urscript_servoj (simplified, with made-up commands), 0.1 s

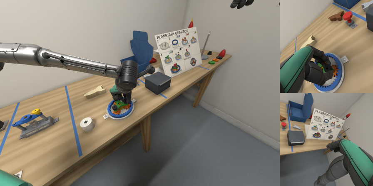R joints 136 41 -71 92 -90 101 -137, 520 -142 388, 0 1 -100, 99 16 1, 96, tips 15 -12 123, 21 106 124, 4 106 125, -13 107 122, -28 104 102. L joints 138 43 -124 122 75 -91 127, 498 194 56, 0 0 -100, -62 -78 0, 16, tips 18 -31 124, 23 -62 125, 6 -63 125, -10 -40 63, -21 -39 56. Torso joints 142. Base. Camera 205 23 385, 72 23 -66, 25 -97 -7
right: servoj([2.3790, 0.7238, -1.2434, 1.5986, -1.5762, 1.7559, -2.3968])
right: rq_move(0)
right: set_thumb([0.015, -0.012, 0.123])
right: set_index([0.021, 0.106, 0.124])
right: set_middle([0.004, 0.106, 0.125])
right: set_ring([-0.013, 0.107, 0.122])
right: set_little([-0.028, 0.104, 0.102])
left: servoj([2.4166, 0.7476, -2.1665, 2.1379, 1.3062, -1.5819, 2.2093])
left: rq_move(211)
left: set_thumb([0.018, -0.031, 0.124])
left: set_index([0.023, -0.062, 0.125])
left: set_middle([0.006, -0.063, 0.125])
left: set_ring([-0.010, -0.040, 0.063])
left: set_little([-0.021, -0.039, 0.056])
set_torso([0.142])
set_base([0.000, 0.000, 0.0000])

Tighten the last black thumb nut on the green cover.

right: servoj([2.3796, 0.7229, -1.2436, 1.5991, -1.5765, 1.7567, -2.3957])
left: servoj([2.4343, 0.9521, -2.1790, 2.2685, 1.1108, -1.3748, 1.7823])
left: rq_move(253)
left: set_thumb([0.017, -0.056, 0.114])
left: set_index([0.022, -0.052, 0.121])
left: set_middle([0.006, -0.050, 0.120])
left: set_ring([-0.010, -0.040, 0.060])
left: set_little([-0.020, -0.040, 0.055])
